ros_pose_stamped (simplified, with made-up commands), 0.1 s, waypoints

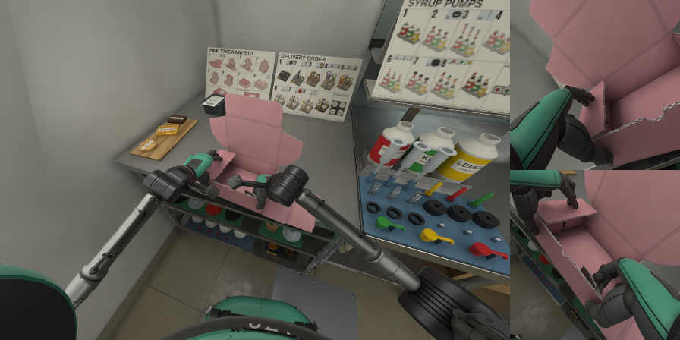R 402 44 54, -11 19 -98, 99 15 -8, 19, tips 16 31 122, 23 67 124, 6 64 123, -10 40 63, -21 39 57. L 486 210 68, 38 -2 -93, -91 15 -38, 93, tips 14 1 125, 24 -108 123, 6 -106 123, -10 -42 59, -21 -40 53. Base. Head 7 42. Camera 115 16 509, 68 9 -73, 12 -99 -1
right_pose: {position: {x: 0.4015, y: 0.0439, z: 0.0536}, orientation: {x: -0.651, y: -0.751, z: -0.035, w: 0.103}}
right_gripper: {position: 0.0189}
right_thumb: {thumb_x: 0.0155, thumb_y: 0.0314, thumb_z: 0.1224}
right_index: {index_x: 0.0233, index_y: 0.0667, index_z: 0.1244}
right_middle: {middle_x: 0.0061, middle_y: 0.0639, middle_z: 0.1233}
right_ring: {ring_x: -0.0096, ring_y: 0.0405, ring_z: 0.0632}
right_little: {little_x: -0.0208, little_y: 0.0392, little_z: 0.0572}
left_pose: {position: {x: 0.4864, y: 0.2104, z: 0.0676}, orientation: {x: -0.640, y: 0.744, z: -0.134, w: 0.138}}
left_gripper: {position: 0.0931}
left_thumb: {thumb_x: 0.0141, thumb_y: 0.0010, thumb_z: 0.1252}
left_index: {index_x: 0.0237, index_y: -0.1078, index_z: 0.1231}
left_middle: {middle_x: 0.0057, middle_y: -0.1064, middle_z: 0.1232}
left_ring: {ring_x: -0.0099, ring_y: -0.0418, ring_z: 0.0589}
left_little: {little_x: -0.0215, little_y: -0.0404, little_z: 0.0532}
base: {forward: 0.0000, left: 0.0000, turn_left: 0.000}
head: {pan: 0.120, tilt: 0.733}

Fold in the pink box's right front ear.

right_pose: {position: {x: 0.4028, y: 0.0497, z: 0.0542}, orientation: {x: -0.656, y: -0.747, z: -0.024, w: 0.103}}
right_gripper: {position: 0.0176}
right_thumb: {thumb_x: 0.0156, thumb_y: 0.0303, thumb_z: 0.1232}
right_index: {index_x: 0.0233, index_y: 0.0648, index_z: 0.1243}
right_middle: {middle_x: 0.0061, middle_y: 0.0622, middle_z: 0.1232}
right_ring: {ring_x: -0.0096, ring_y: 0.0405, ring_z: 0.0597}
right_little: {little_x: -0.0207, little_y: 0.0397, little_z: 0.0537}
left_pose: {position: {x: 0.4861, y: 0.2119, z: 0.0498}, orientation: {x: -0.638, y: 0.753, z: -0.107, w: 0.116}}
left_gripper: {position: 0.0780}
left_thumb: {thumb_x: 0.0146, thumb_y: -0.0024, thumb_z: 0.1258}
left_index: {index_x: 0.0235, index_y: -0.0965, index_z: 0.1269}
left_middle: {middle_x: 0.0061, middle_y: -0.0945, middle_z: 0.1256}
left_ring: {ring_x: -0.0099, ring_y: -0.0418, ring_z: 0.0590}
left_little: {little_x: -0.0212, little_y: -0.0404, little_z: 0.0532}
base: {forward: 0.0002, left: -0.0003, turn_left: 0.000}
head: {pan: 0.127, tilt: 0.729}
